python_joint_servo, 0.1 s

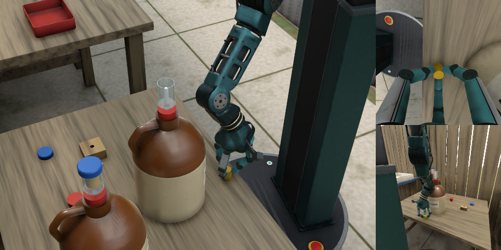R joints -33 2 44 26 -71 30, 213 133 37, 12 2 -99, 97 -22 11, 20, tips 0 -17 152, 16 9 152, -17 10 152. Torso joints 788. Base. Camera 554 992 1016, -19 -72 -67, -96 27 -1
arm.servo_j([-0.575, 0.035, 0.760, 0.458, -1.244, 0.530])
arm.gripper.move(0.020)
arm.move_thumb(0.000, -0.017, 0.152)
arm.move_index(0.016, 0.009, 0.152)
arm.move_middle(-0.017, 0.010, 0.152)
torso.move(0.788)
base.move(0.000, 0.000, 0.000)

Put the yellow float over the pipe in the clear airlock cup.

arm.gripper.move(0.005)
arm.move_thumb(0.000, -0.009, 0.149)
arm.move_index(0.006, 0.003, 0.147)
arm.move_middle(-0.007, 0.004, 0.147)
